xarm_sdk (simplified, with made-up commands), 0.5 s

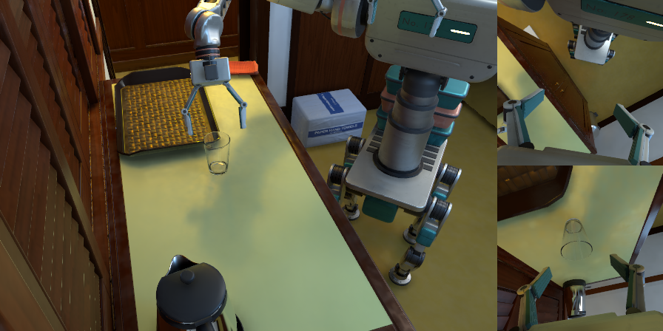R 701 -405 145, 43 37 -82, -65 76 1, 126. L 337 -66 350, 0 0 -100, 0 100 0, 144. Camera 1462 105 834, -65 -36 -67, -48 88 0
right.set_servo_cartesian([701.1, -405.0, 144.8, 179.6, 34.9, -140.0])
right.set_gripper_position(743)
left.set_servo_cartesian([336.5, -66.2, 350.1, -179.9, 0.0, -179.9])
left.set_gripper_position(850)

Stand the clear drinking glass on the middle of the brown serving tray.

right.set_servo_cartesian([704.4, -407.1, 124.2, 179.9, 35.0, -140.1])
left.set_servo_cartesian([336.4, -66.0, 350.1, -179.9, 0.0, -179.9])
